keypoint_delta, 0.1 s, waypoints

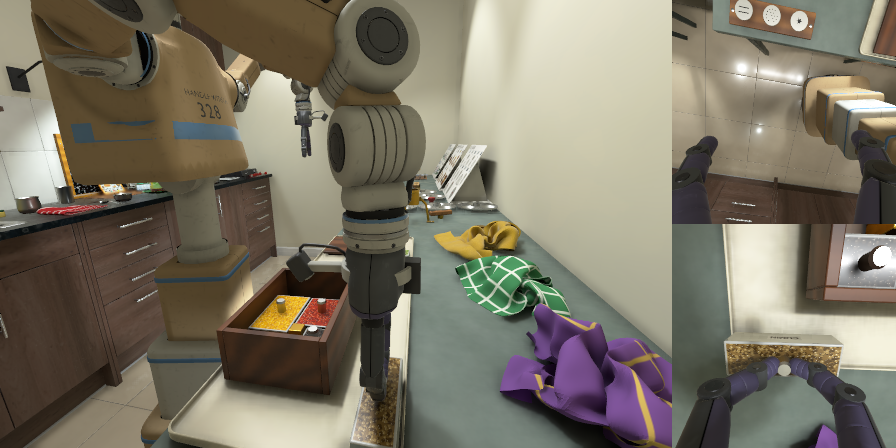R 32 236 271, 0 100 0, 25 0 97, 6, tips 0 -12 145, 0 11 146. L -110 17 1182, 0 100 0, -4 0 -100, 126, tips 0 75 146, 0 -74 147. Base. Camera 295, -1 24 97, 100 5 0

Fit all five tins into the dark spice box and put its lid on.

R500497500501501506498501494t500525486i500465477 L499500499501501500501501500 B500500500
